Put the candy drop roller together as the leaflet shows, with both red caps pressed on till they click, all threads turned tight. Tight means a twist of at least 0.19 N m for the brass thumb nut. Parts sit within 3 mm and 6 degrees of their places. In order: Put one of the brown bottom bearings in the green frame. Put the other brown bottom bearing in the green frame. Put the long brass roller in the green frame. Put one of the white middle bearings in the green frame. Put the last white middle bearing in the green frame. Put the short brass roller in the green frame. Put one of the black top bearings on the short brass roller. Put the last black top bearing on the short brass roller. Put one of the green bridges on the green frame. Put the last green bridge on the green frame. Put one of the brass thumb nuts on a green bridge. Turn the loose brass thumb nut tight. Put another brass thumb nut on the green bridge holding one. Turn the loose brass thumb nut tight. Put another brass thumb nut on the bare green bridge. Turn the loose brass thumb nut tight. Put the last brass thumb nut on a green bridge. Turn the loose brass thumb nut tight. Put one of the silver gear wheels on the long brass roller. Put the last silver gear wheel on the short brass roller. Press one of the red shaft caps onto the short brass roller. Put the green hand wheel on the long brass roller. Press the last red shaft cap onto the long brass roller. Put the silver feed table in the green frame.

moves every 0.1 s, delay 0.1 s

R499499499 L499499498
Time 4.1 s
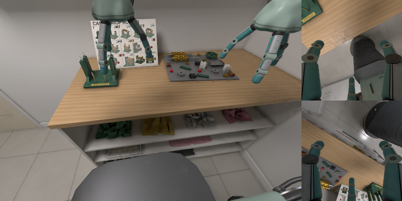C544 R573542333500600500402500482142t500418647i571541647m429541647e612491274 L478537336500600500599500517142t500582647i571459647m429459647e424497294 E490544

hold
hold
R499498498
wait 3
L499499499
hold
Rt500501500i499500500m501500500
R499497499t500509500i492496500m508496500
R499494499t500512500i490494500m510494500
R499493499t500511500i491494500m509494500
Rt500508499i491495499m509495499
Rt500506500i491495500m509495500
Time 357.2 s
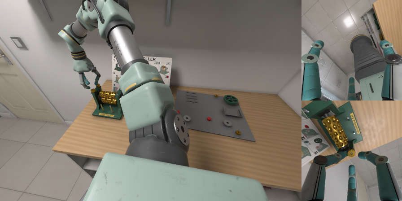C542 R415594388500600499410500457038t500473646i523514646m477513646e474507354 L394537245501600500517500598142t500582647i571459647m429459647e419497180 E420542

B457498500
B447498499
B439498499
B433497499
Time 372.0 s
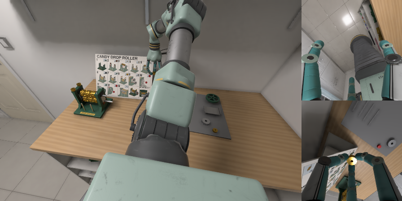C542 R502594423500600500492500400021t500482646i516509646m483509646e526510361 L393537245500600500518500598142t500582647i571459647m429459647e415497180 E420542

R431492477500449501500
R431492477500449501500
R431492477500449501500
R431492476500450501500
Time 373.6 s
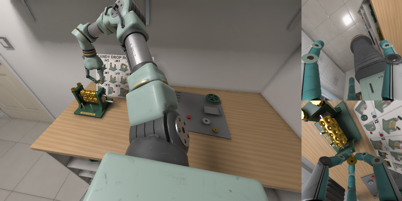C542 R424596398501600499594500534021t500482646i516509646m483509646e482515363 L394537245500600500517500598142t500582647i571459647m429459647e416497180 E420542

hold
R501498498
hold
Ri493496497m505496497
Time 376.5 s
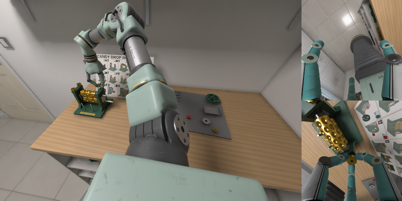C542 R423601398500600499594501534021t500482646i516509646m483509647e481518364 L394537245500600500518500598142t500582647i571459647m429459647e415497180 E420542

R501504499
hold
hold
hold
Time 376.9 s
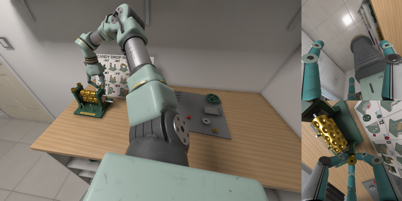C542 R423604398499600500594501533021t500482646i516509646m483509647e481519364 L394537245500600500518500598142t500582647i571459647m429459647e415497180 E420542

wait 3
R501499498t501506497i492495496m508496496
R501499498500504500500t501508496i491494495m510495495
R501500498500524500500
R501499499500548500500i491493495
R501499499500567499500i490494495
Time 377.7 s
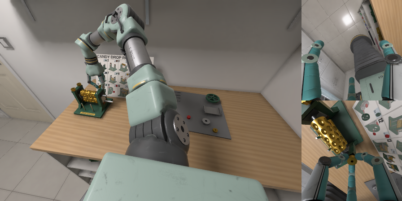C542 R423604398499600500597501522020t500483645i516509646m484510646e481519364 L394537245500600500518500598142t500582647i571459647m429459647e415497180 E420542

R501499499500576499500i489494495m509494496
R501499499500578499500t501509496i487493493m511493494
R502499499500579500500t501510495i486492492m512492493
R502498499500578500500i485492492m513491493
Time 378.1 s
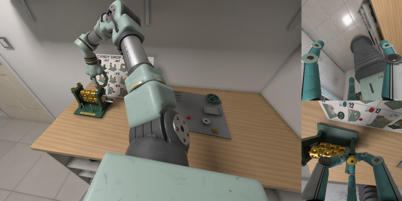C542 R423604398500600500583500444020t500483645i516509646m484509646e478517363 L394537245500600500518500598142t500582647i571459647m429459647e415497181 E420542

R502498498500579500500
R502498498500579500500t501510495e487496493
R501498498500579500500
R501498498500578500500
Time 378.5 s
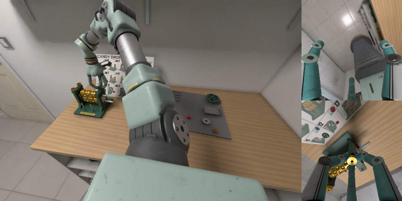C542 R423604398500600500510500401019t500483645i516508646m485509645e475514360 L394537245500600500518500598142t500582647i571459647m429459647e415497180 E420542

R501498498500578499500
R502498498499578499500
R502498498499579500500
R501498498500579500500
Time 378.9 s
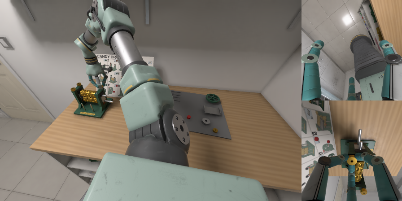C542 R423604398501600499431500428019t500483645i516508646m484508646e471512357 L394537245500600500518500598142t500582647i571459647m429459647e415497180 E420542

R501498498500579500500
R501498498500579500500
R501498498500578500500
R501498498500578500500
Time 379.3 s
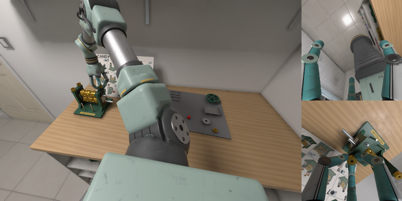C542 R423604398500600499400500507019t500483645i516508646m484508646e465510353 L394537245500600500518500598142t500582647i571459647m429459647e415497180 E420542

R501498498500574500500
R501498498500554500500
R501498498500531500500
hold
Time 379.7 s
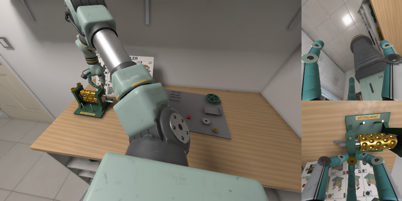C542 R423604398499600499432500573019t500483645i516508646m484508646e459509348 L394537245500600500518500598142t500582647i571459647m429459647e415497180 E420542

Rt501510496i486494493m511494495
Rt501511495i485493492m513493494
Rt501507497i489495495m507496497
Rt500503499i495497498m504498499
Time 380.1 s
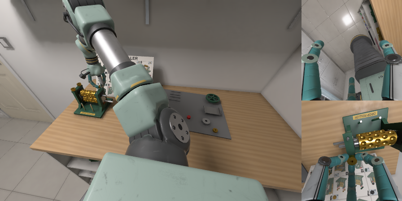C542 R423604398499600499436500577020t500483645i516509646m484509646e458509347 L394537245500600500518500598142t500582647i571459647m429459647e415497180 E420542

R500499499500498500500t500499500i500499500m501500500
Rt500499500i501500500m499500500
R501499499500497500500t500498499i502501499m498501499
R501499498500484500500t500498499i503502499m498501499e509504509
R502499498500461500500i502502500e523506519
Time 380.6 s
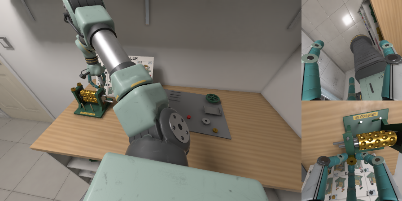C542 R423604398499600499435500576024t500480645i518509645m482509646e458509348 L394537245500600500518500598142t500582647i571459647m429459647e415497181 E420542

R501498499500439501500m499501500
R502497499500426501500
R501497500501422501500t500499500i501500500m499501500
R501497498501421500500t500498501i501501500
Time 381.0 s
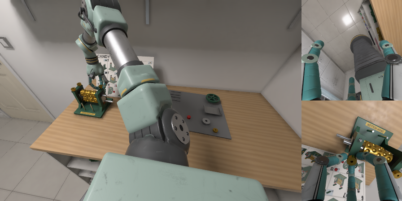C542 R423604398499600498402500522027t500479645i519511646m481510646e466510353 L394537246500600500518500598142t500582647i571459647m429459647e415497180 E420542

R500498498501420500500i501501501m498502501
R501498498500420500500t500498501i501501501
R501498499500420500500
R502498499500420501500
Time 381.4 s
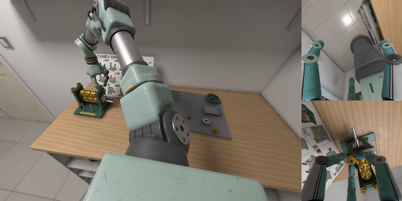C542 R423604398501600499421500438032t500477646i521512646m479512646e471512357 L394537245500600500518500598142t500582647i571459647m429459647e416497180 E420542

R502498499500420501500t500499501
R501498498500420501500
R501498498501420500500
R501497498501420501500
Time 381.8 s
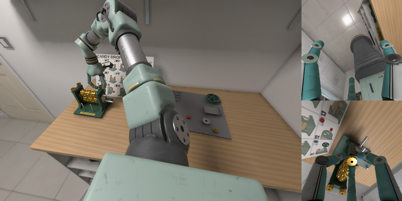C542 R423604398500600499499499400033t500476647i521512647m479512647e475515361 L394537245500600500518500598142t500582647i571459647m429459647e415497180 E420542

R501498498501420501500
R501498498500420501500
R502498498501420500500
R501498498501420500500
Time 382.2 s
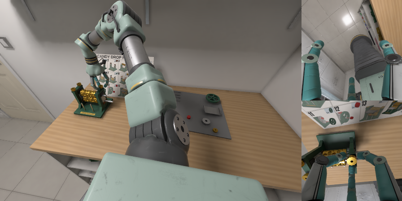C542 R423604398500600500577500436033t500476647i521512647m479512647e479517363 L394537245500600500518500598142t500582647i571459647m429459647e415497180 E420542

R502498499501420500500
R501498499500420500500
R502498499500420500500
R501498499500420501500
